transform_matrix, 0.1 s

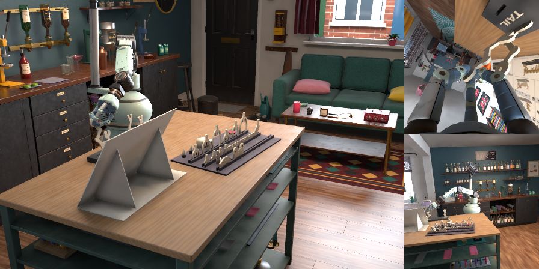R -770 -395 167, -84 0 -55, 0 -100 0, 1, tips 0 -11 146, 0 6 142, -8 2 147. Base. Camera -2055 -1568 683, 84 44 -32, 46 -89 0
matrix: 0.550 0.002 -0.835 -0.770 0.001 -1.000 -0.002 -0.395 -0.835 0.000 -0.550 0.167; gripper: 0.001; thumb: 0.000 -0.011 0.146; index: 0.000 0.006 0.142; middle: -0.008 0.002 0.147
base: 0.000 0.000 0.000

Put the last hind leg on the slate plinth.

matrix: 0.548 0.004 -0.836 -0.770 0.002 -1.000 -0.003 -0.396 -0.836 0.000 -0.548 0.159; gripper: 0.027; thumb: 0.001 0.015 0.129; index: -0.020 -0.012 0.122; middle: 0.024 -0.014 0.118
